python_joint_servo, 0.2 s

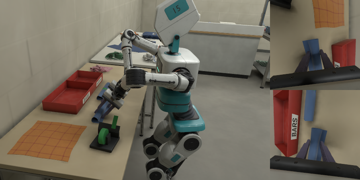R joints 116 1 -129 114 67 -66 41, 474 -41 33, 58 -12 -80, -79 16 -59, 43. L joints 108 31 -126 122 47 -57 8, 503 97 32, 58 -12 -80, 79 -17 59, 43. Torso joints 293. Base. Camera 386 1333 770, -7 -91 -42, -100 5 5
right.servo_j([2.027, 0.018, -2.247, 1.984, 1.162, -1.152, 0.717])
right.gripper.move(0.043)
left.servo_j([1.887, 0.534, -2.198, 2.125, 0.821, -0.996, 0.134])
left.gripper.move(0.043)
torso.move(0.293)
base.move(0.000, 0.000, 0.000)

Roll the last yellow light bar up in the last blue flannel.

right.servo_j([2.037, 0.083, -2.204, 1.948, 1.314, -1.094, 0.551])
right.gripper.move(0.045)
left.servo_j([1.926, 0.526, -2.158, 2.061, 1.093, -0.975, -0.054])
left.gripper.move(0.045)
